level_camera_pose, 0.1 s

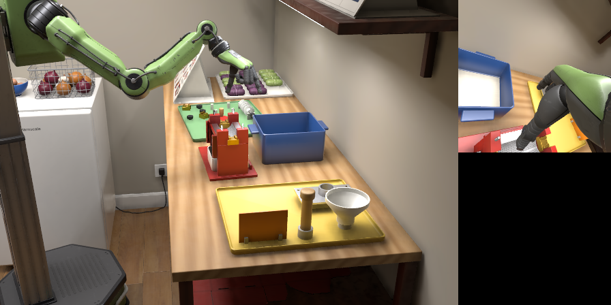R 45 500 1644, 10 99 -9, 91 -12 -40, 69, tips 15 -11 123, 15 103 124, 6 44 74, -10 40 66. Base. Camera 763, 0 40 91, 100 1 0
R511625661510599491591488460069t500500500i500500500m500500500r500500500 B500500500

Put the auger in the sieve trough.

R511629663508599492592489462070m500500499
